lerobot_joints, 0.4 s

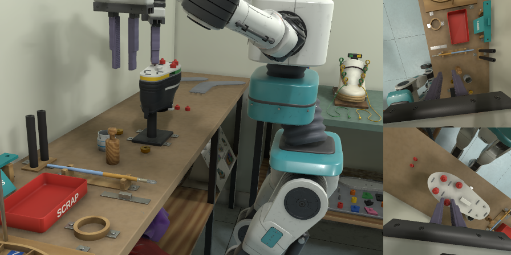R joints 103 15 -84 83 -78 100 -135, 464 -29 242, 0 1 -100, -43 90 1, 19. L joints 130 67 -105 103 110 -108 -53, 396 363 296, 0 0 -100, 100 0 0, 30. Torso joints 346. Base. Camera -19 1282 485, 24 -91 -32, -96 -27 4
{"right_j1.pos": 102.9, "right_j2.pos": 14.6, "right_j3.pos": -83.8, "right_j4.pos": 83.1, "right_j5.pos": -78.3, "right_j6.pos": 100.5, "right_j7.pos": -135.2, "right_grip.pos": 15, "left_j1.pos": 130.3, "left_j2.pos": 67.1, "left_j3.pos": -105.2, "left_j4.pos": 103.0, "left_j5.pos": 110.4, "left_j6.pos": -107.9, "left_j7.pos": -53.2, "left_grip.pos": 23, "t1.pos": 345.9, "forward.pos": 0.0, "left.pos": 0.0, "turn_left.pos": 0.0}

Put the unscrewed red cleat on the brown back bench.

{"right_j1.pos": 103.8, "right_j2.pos": 14.1, "right_j3.pos": -83.5, "right_j4.pos": 82.3, "right_j5.pos": -77.9, "right_j6.pos": 101.5, "right_j7.pos": -135.4, "right_grip.pos": 0, "left_j1.pos": 130.3, "left_j2.pos": 67.1, "left_j3.pos": -105.2, "left_j4.pos": 103.0, "left_j5.pos": 110.4, "left_j6.pos": -107.9, "left_j7.pos": -53.2, "left_grip.pos": 23, "t1.pos": 345.8, "forward.pos": 0.0, "left.pos": 0.0, "turn_left.pos": 0.0}
